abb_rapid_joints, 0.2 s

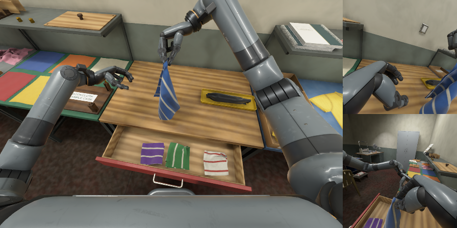R joints 65 28 -25 78 106 -96 -10, 552 15 1130, -51 20 -83, 20 97 11, 0, tips 15 40 124, 24 53 126, 6 51 125, -14 43 56. L joints 14 49 -4 107 90 -58 27, 585 200 998, -11 -81 -58, -99 15 -2, 39, tips 16 -19 123, 26 -75 124, 6 -74 124, -13 -40 67. Torso joints 661. Base. Head 0 55. Camera 122 0 1405, 57 0 -82, 0 -100 0
T_ROB_R: MoveAbsJ [65.4,28.4,-25.2,77.7,106.0,-95.6,-10.1], vmax, fine, tool0;
T_ROB_R: g_MoveTo 0.0;
T_ROB_R: Set_thumb [15.3,39.6,124.4];
T_ROB_R: Set_index [24.0,53.4,125.8];
T_ROB_R: Set_middle [5.6,51.5,125.2];
T_ROB_R: Set_ring [-13.6,42.8,56.1];
T_ROB_L: MoveAbsJ [13.7,48.5,-4.3,107.3,89.9,-57.9,27.3], vmax, fine, tool0;
T_ROB_L: g_MoveTo 39.1;
T_ROB_L: Set_thumb [16.3,-19.0,123.1];
T_ROB_L: Set_index [26.1,-74.7,124.3];
T_ROB_L: Set_middle [5.6,-74.5,124.3];
T_ROB_L: Set_ring [-13.1,-40.4,66.8];
Set_torso [661.0];
Set_base [0.0,0.0,0.0];
Set_head [-0.1,55.0];

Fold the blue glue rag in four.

T_ROB_R: MoveAbsJ [65.3,28.4,-25.2,77.7,106.0,-95.6,-10.2], vmax, fine, tool0;
T_ROB_R: g_MoveTo 0.3;
T_ROB_R: Set_thumb [19.3,63.3,114.8];
T_ROB_R: Set_index [23.1,39.7,120.7];
T_ROB_R: Set_middle [5.6,40.3,118.9];
T_ROB_R: Set_ring [-13.5,42.8,56.1];
T_ROB_L: MoveAbsJ [13.8,48.4,-3.7,107.1,91.2,-59.6,26.6], vmax, fine, tool0;
T_ROB_L: g_MoveTo 39.3;
T_ROB_L: Set_thumb [16.4,-19.3,123.1];
T_ROB_L: Set_index [25.7,-73.9,124.2];
T_ROB_L: Set_middle [5.6,-74.4,124.3];
T_ROB_L: Set_ring [-13.3,-40.5,66.6];
Set_torso [661.9];
